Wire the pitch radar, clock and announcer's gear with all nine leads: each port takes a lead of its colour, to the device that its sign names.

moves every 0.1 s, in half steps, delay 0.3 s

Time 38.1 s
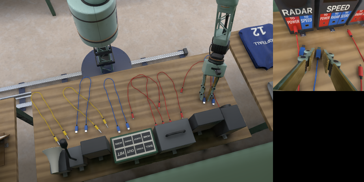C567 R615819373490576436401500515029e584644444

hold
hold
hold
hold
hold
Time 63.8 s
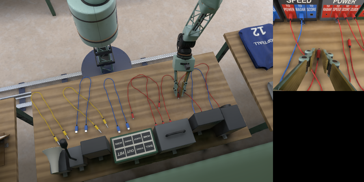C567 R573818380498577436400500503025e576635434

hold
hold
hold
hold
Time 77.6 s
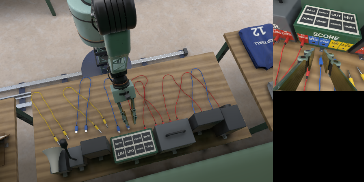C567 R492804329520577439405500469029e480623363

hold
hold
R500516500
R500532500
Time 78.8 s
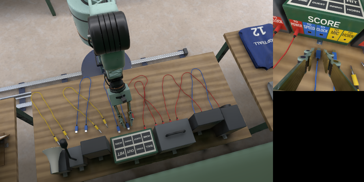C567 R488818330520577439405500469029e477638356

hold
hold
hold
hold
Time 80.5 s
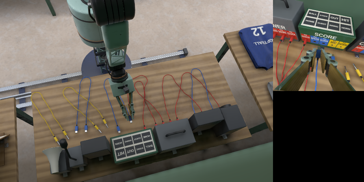C567 R493794336520577439405500469015e480615367

R606494530
R606500527
R606498527500502500500
R607500528
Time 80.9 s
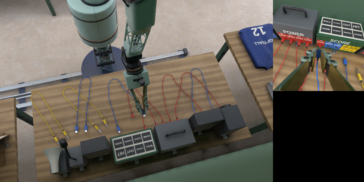C567 R514788342519577439404500471015e501606381

R607500528500502500500
R605500528
R606502527500502500500
R606506524
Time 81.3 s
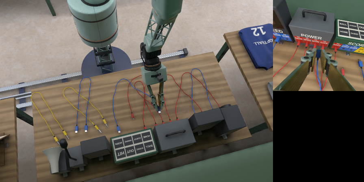C567 R536788348517577438404500473015e522605394

R604518520500502497500
R601530514
R592550503500500497500
R579566494500500500500
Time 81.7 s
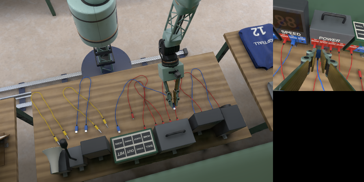C567 R558789353515577438403499475015e539606408

R557574485
R537568483
R521550484
R509534487
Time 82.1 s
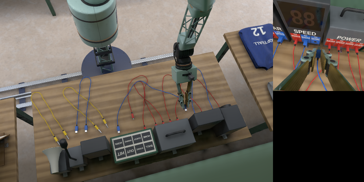C567 R577800353514577437403499477015e553616415

R501516493
hold
hold
R503500481500502500500
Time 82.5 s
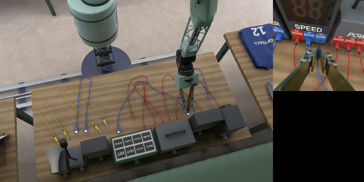C567 R581810350515577437403499476015e558628412

R507500466
R508500461
R507498469
R506498479
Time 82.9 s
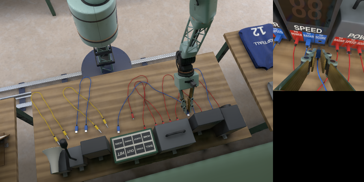C567 R581810348515576437403500476015e557628411

R504500484
R504500487
R504500484
R505500483
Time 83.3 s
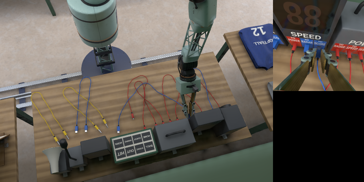C567 R583810342515577438403500477015e555629408

R505500480
R506500479
R506500476
hold
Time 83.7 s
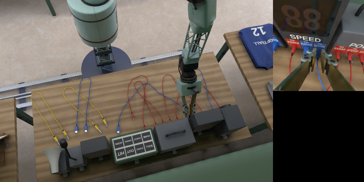C567 R583810340514577438403499477015e554629407

R506500481
hold
hold
R504500493
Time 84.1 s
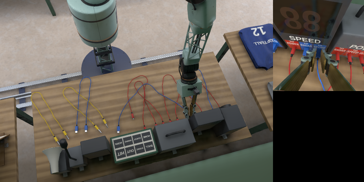C567 R583810339515578439403500476015e553629406

R500500503
R499500504
hold
hold
R500498500500500500513
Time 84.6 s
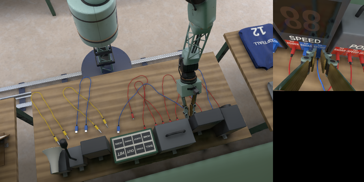C567 R583810339515577438403500476015e554629406

hold
hold
R499496501
R496488507
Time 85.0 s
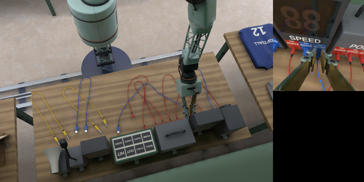C567 R583810339515576437403500476015e554630406

R488474513
R461462516500502500500
R431460510500504500500
R408474497501506501500
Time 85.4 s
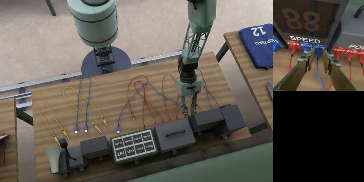C567 R583809340516576437403500476029e554629407

R398490487501506501500
R393502480501506501500
R393502480500508500500
R393500480499510501500
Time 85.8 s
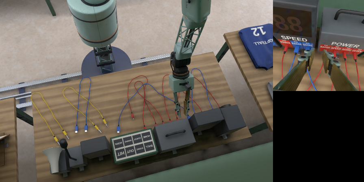C567 R568802341514576437402500479029e547620405

R393502480500510503500
R393502480500510503500
R393500480499510501500
R394500479499510501500
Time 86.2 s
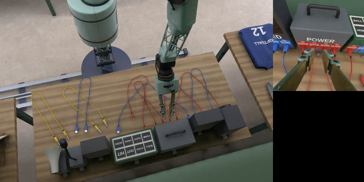C567 R546802337511576436401501483029e536619395

R394500479500510500500
R393500480501510501500
R393500480500510503500
R393500480500510503500
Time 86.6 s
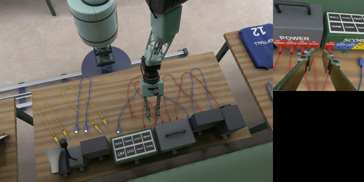C567 R523802333507576436401501489029e522619384

R393502480499510501500
R394502479499508501500
R397506482499506501500
R409514484499506501500
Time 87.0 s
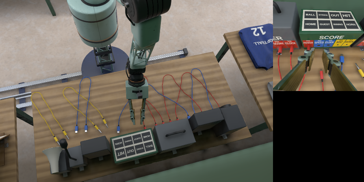C567 R501802329503577436400501496029e505619375

R424522488500506500500
R450524492
R470518497
R489510498
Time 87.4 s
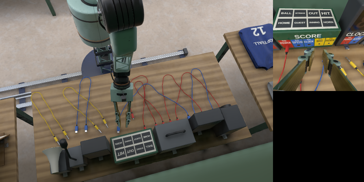C567 R481804326501576436400501500029e487621366

hold
R500500500
hold
R500504500
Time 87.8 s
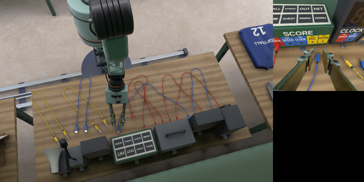C567 R475807325500577436400501501029e480626362

R499516501
R500530503500502500500
R500542503
R500544503499502501500
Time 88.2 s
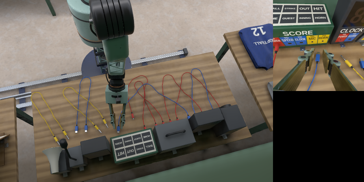C567 R475808325500577436400501501029e480626362

R499536501
R501524501
R500514503
R500506500
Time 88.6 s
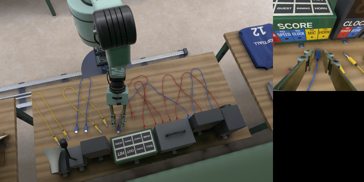C567 R475816325499576435400500502029e482634359

hold
R500500500500500500471
R500500500
hold
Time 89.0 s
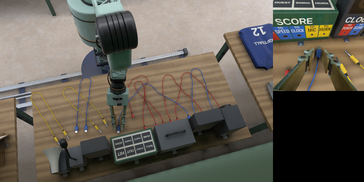C567 R475819325499576435400500502029e483639357

hold
hold
hold
hold
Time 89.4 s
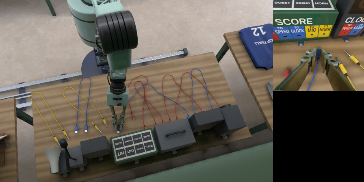C567 R475819325499576435400500502016e483638357

hold
R500482503
R503460506
R506430508503498500500
R512410511503494500500
R526402516501492501500
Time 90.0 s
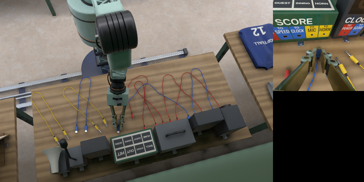C567 R475818325499576435400500502015e483637358

R546406521500490500500
R573428521500490500500
R592448524500488500500
R604468525499488499500
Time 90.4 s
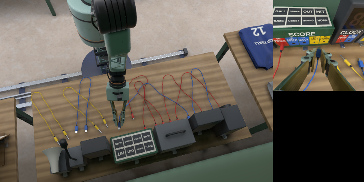C567 R478800328501577436400500498015e482619366

R604484525499486499500
R597504521499486499500
R577528514500486500500
R520556496500486497500
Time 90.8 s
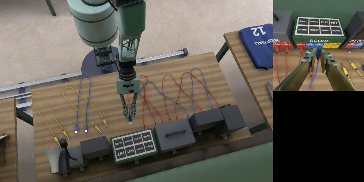C567 R496788333506577436400500491015e495606378

R464572483500488497500
R444578475500488494500
R457574479
R474558487500496500500
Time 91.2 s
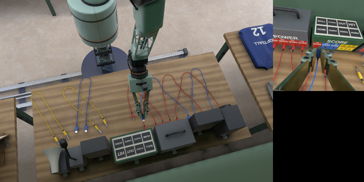C567 R510793336510577436402498483015e506611380

R488540492500498500500
R496518496
hold
R499500501
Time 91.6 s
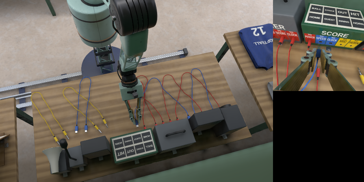C567 R501808331515576437403500477015e496627366

hold
hold
hold
R505500483
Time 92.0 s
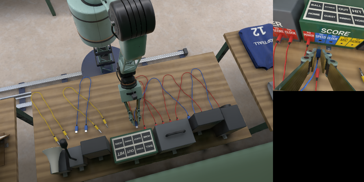C567 R501810331516576437403500476015e495630365

R509500467
R508500464
R507498471
R506498479
R505500483
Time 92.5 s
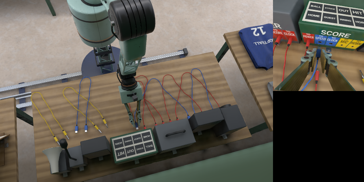C567 R502811328516576437403500476015e495629365

R504500484
R504498484
R505500480
R506500479
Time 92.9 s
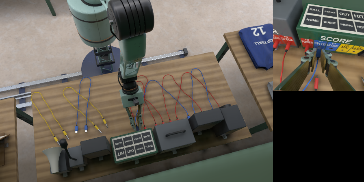C567 R503811323515576437403500477015e494628365

R506500476
R507500471
hold
R506502479
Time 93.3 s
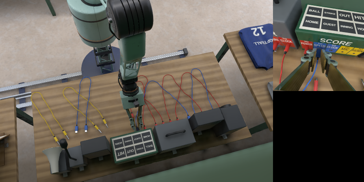C567 R503810321515577438403500476015e493627365

hold
R505502483
R502500491
R501500501
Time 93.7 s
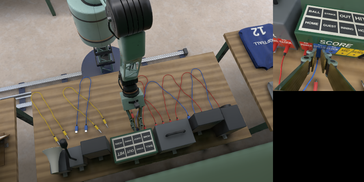C567 R504810320515578439403500476015e493627366

R500500503
R499500504
hold
hold
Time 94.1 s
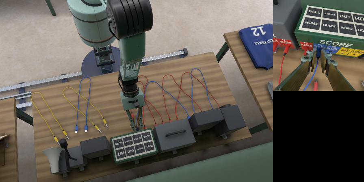C567 R504810320515577438403500476015e493628365

R500500503501500501513
R500500500
hold
R499496501
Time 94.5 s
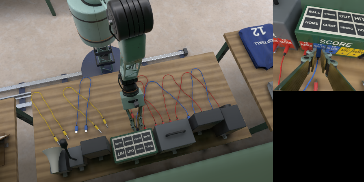C567 R504810320516576437403500476015e494629365

R498484509
R488470516
R458462522500502500500
R427462523500504500500
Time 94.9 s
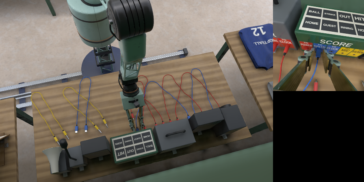C567 R504810320515576437403500476029e494628365

R403476514500504500500
R394492506500504500500
R388502500501506499500
R387500502500508500500
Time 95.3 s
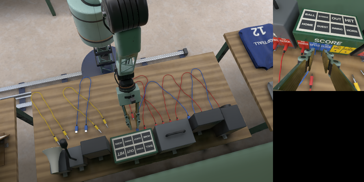C567 R496803324514576437403500478029e487621366

R387500505500508500500
R388502503500508500500
R388500500501510501500
R388500503501510501500
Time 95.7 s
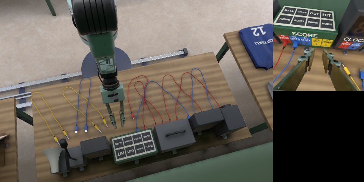C567 R473802325512576436402500481029e466621361

R391502503501508501500
R390506502499506501500
R402514503499506501500
R418520503
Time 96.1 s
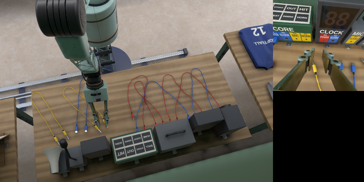C567 R450802326509577436401501487029e443621359

R446522502501504501500
R466520501
R486512501
hold
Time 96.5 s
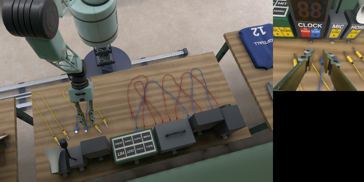C567 R429804326507576436400500490029e421624359

hold
hold
R503516500
R503532500
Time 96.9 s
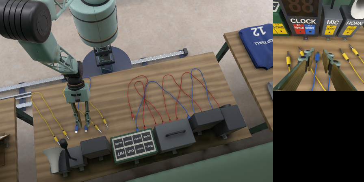C567 R425807327506577436400500491029e416626358

R501546499
R500544500
R500536503
R500524500
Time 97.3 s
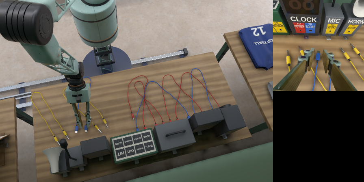C567 R425810327505577436400500491029e417630357

R500512500
hold
R500502500
R500500500500500500471
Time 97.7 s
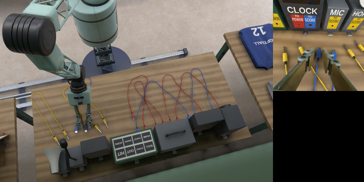C567 R425818327505577436400500492029e416638354

hold
hold
hold
hold
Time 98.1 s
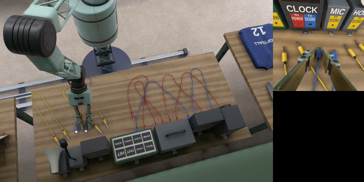C567 R425819327505577436400500492024e416639353

hold
hold
hold
R500484500
R500464500
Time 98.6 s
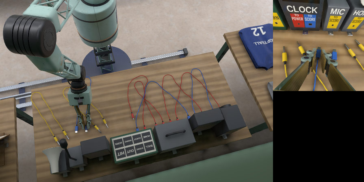C567 R425819327505577436400500492015e416639353

R506436503
R516418504500498500500
R534410507500496500500
R553416508500494500500
R577438511500494500500
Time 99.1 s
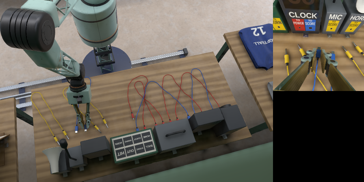C567 R426811327505576436400500492015e417632356

R592458512500494500500
R603478516500494500500
R605490515500492500500
R605498515499492499500
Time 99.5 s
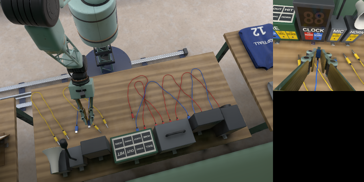C567 R436795329508577436401500488015e428613364

R607504514500492497500
R604514511500492497500
R601524506500492500500
R593542496500492500500
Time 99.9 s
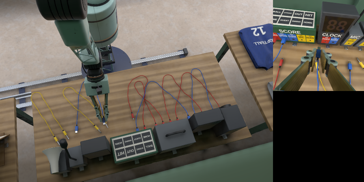C567 R458791332510577437401499484015e451610365

R586556489
R564562483500496497500
R545560481499496499500
R523546483
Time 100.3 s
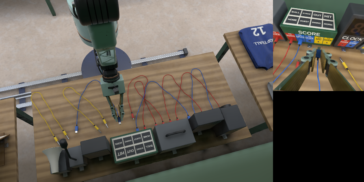C567 R479797333513577437402499479015e472615365

R512530487
R503514497501498499500
hold
hold
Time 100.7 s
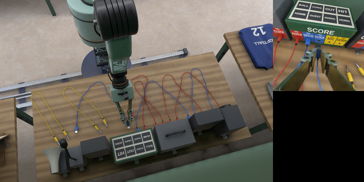C567 R489809329514576437403499477015e483628362

hold
R503500481
R508500464
R508500461
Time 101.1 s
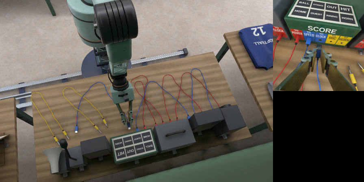C567 R490810329516576437403500476015e483630361

R507498469
R505498477
R505500483
R505498486
